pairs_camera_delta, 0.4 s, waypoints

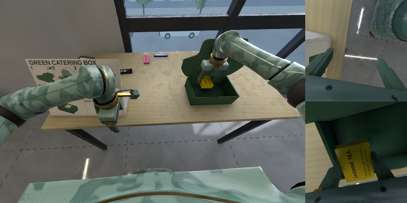R 293 -113 598, 1 57 82, 100 -4 1, 57. L -140 69 440, -1 56 83, 2 83 -56, 90. Base. Camera 1336, 0 -57 -82

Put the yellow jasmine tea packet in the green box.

R: position x=-1 y=+17 z=+43 rotation rx=+0.1 ry=+0.1 rz=-0.1 grip=-2 | L: position x=+0 y=+0 z=+0 | base forward=+0 left=+0 turn_left=+0.0
